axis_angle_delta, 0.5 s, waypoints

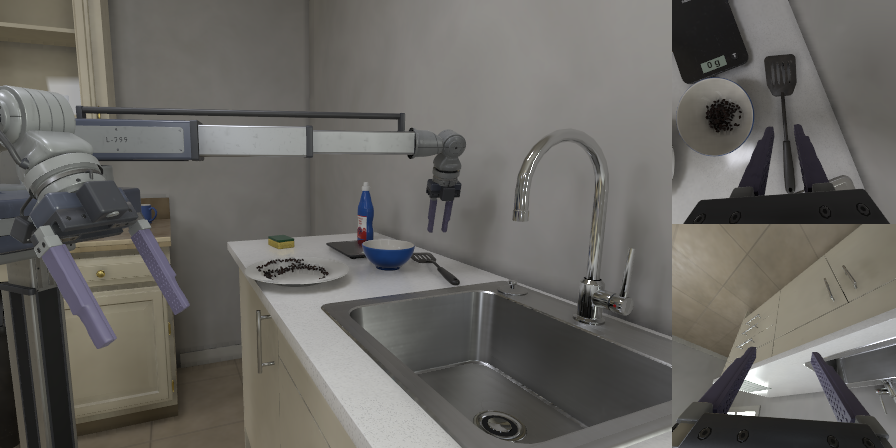R 606 -171 155, 58 0 -81, 0 100 0, 80. L 741 708 122, -15 28 -95, 87 49 1, 29. Camera 938 -457 308, -39 91 -15, 92 40 0

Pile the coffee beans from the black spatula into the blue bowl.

right position: 0.0 0.0 1.0; rotation: 0.00 1.00 -0.01 0.7
left position: 0.0 0.0 1.1; rotation: -0.88 -0.48 0.00 0.6
